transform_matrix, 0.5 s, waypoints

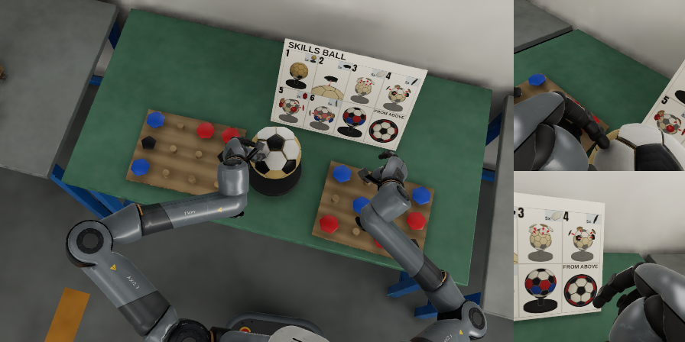R 613 -199 991, 27 33 -91, 78 -62 0, 41, tips 17 7 124, 27 85 125, 6 44 74, -13 40 67. L 605 137 1025, 31 -55 -78, -60 -75 28, 16, tips 16 -24 124, 25 -69 125, 6 -44 75, -13 -40 66. Base. Camera 103 66 2334, 32 4 -95, 13 -99 0
right matrix: 0.564 0.781 0.267 0.613 0.708 -0.624 0.330 -0.199 0.424 0.003 -0.906 0.991; gripper: 0.041; thumb: 0.017 0.007 0.124; index: 0.027 0.085 0.125; middle: 0.006 0.044 0.074; ring: -0.013 0.040 0.067
left matrix: 0.736 -0.601 0.311 0.605 -0.379 -0.747 -0.546 0.137 0.561 0.284 -0.778 1.025; gripper: 0.016; thumb: 0.016 -0.024 0.124; index: 0.025 -0.069 0.125; middle: 0.006 -0.044 0.075; ring: -0.013 -0.040 0.066
base: 0.000 0.000 0.000

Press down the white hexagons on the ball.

right matrix: 0.565 0.781 0.265 0.614 0.708 -0.624 0.330 -0.200 0.424 0.001 -0.906 0.990; thumb: 0.017 0.008 0.124
left matrix: 0.693 -0.632 0.348 0.598 -0.373 -0.727 -0.576 0.144 0.617 0.269 -0.740 1.026; gripper: 0.017; thumb: 0.018 -0.024 0.123; index: 0.026 -0.070 0.125
base: 0.000 0.000 -0.002
